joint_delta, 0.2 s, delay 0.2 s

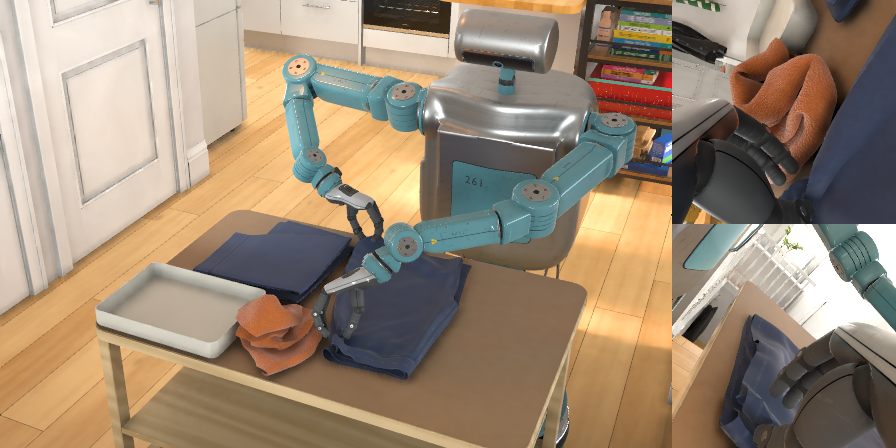R joints 77 104 -97 136 141 -37 -92, 291 -251 841, 8 35 -93, 19 91 36, 27, tips 15 26 124, 21 68 126, 4 68 126. L joints 90 -13 -87 41 63 -37 -16, 671 -159 836, 44 5 -90, -33 94 -11, 25, tips 15 -27 124, 21 -67 125, 4 -67 125. Torso joints 204. Base. Camera 1942 439 1829, -80 -38 -47, -43 91 0

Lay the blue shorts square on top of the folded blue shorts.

R530504614502435372631499t500499500i500500500m500501499 L535525502561518478539499t500500500i500500500m500499500 T498 B500500500
